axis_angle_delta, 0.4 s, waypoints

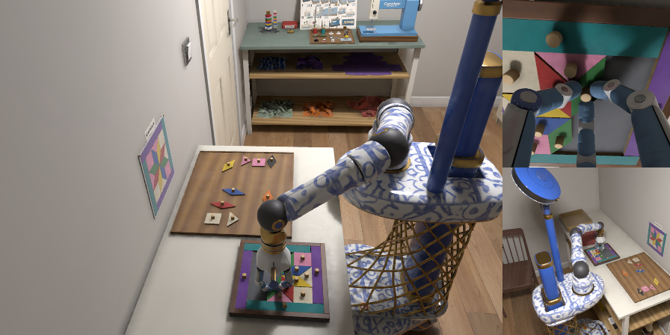R 420 471 833, 0 0 -100, 89 -46 0, 13, tips 0 -15 147, 12 7 147, -13 8 147. Base. Camera 377 1150 1717, 10 -80 -59, -99 -9 -5

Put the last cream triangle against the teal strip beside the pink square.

position: 0.2 -0.4 2.2; rotation: 0.22 0.01 -0.98 0.5; gripper: 1.9; thumb: 0.0 -0.3 0.0; index: 0.3 0.2 0.0; middle: -0.2 0.1 0.0
base: 0.0 0.0 0.0
